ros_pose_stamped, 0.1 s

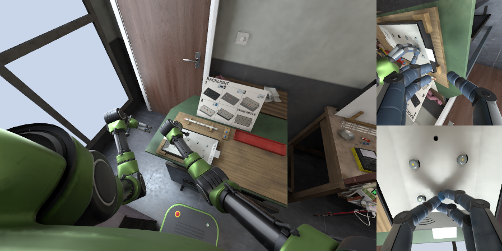R 529 228 892, 0 0 -100, -100 8 0, 0, tips 0 -6 144, 12 15 147, -12 1 143. L 504 412 965, 30 -63 -72, 32 77 -54, 26, tips 0 22 145, 12 -21 147, -12 -21 147. Base. Camera 105 25 1710, 55 17 -82, 29 -96 0
right_pose: {position: {x: 0.5294, y: 0.2279, z: 0.8923}, orientation: {x: -0.676, y: 0.736, z: -0.001, w: 0.000}}
right_gripper: {position: 0.0000}
right_thumb: {thumb_x: 0.0000, thumb_y: -0.0058, thumb_z: 0.1439}
right_index: {index_x: 0.0115, index_y: 0.0153, index_z: 0.1467}
right_middle: {middle_x: -0.0115, middle_y: 0.0007, middle_z: 0.1433}
left_pose: {position: {x: 0.5038, y: 0.4116, z: 0.9654}, orientation: {x: 0.107, y: 0.921, z: -0.318, w: 0.199}}
left_gripper: {position: 0.0258}
left_thumb: {thumb_x: 0.0000, thumb_y: 0.0220, thumb_z: 0.1451}
left_index: {index_x: 0.0115, index_y: -0.0209, index_z: 0.1466}
left_middle: {middle_x: -0.0115, middle_y: -0.0209, middle_z: 0.1466}
base: {forward: 0.0000, left: 0.0000, turn_left: 0.000}

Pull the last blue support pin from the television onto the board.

right_pose: {position: {x: 0.5301, y: 0.2257, z: 0.9115}, orientation: {x: -0.676, y: 0.737, z: -0.001, w: 0.001}}
right_thumb: {thumb_x: 0.0000, thumb_y: 0.0094, thumb_z: 0.1362}
right_index: {index_x: 0.0115, index_y: -0.0018, index_z: 0.1397}
right_middle: {middle_x: -0.0115, middle_y: -0.0060, middle_z: 0.1405}
left_pose: {position: {x: 0.5031, y: 0.4114, z: 0.9657}, orientation: {x: 0.107, y: 0.921, z: -0.318, w: 0.199}}
left_gripper: {position: 0.0262}
left_thumb: {thumb_x: 0.0000, thumb_y: 0.0223, thumb_z: 0.1452}
left_index: {index_x: 0.0115, index_y: -0.0212, index_z: 0.1467}
left_middle: {middle_x: -0.0115, middle_y: -0.0212, middle_z: 0.1467}
base: {forward: -0.0002, left: 0.0000, turn_left: 0.000}
